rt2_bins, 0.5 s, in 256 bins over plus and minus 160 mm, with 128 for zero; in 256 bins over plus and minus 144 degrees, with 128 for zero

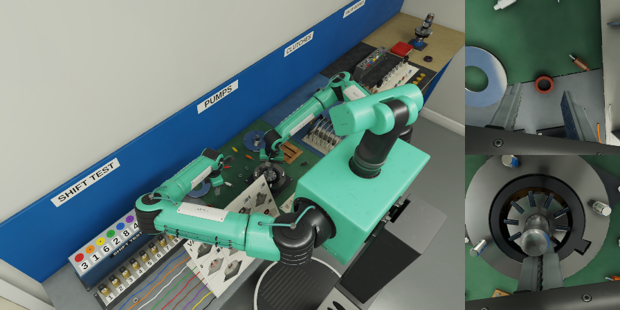R 482 -166 66, -1 2 -100, 78 62 0, 3. L 546 133 140, 0 0 -100, -94 34 0, 45. Base. Camera -68 572 1273, 47 -42 -77, -69 -73 -2

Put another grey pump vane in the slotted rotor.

0 127 128 126 127 127 128 255 128 128 128 128 128 128 150 128 128 128
